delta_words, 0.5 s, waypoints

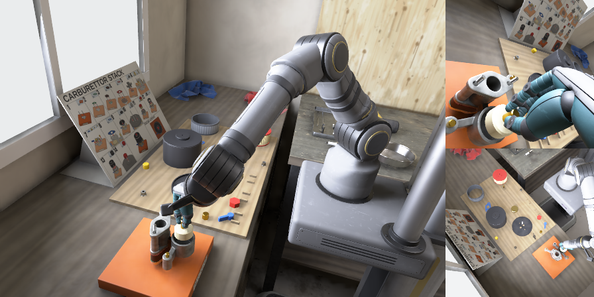R -38 458 497, 0 100 0, -41 0 91, 4, tips 12 30 103, 20 46 106, 5 47 105. Base. Camera 1430, 4 49 87, 100 -9 0

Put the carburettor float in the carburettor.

R down 14 close 4t501512496i498493497m500494497 B500500500
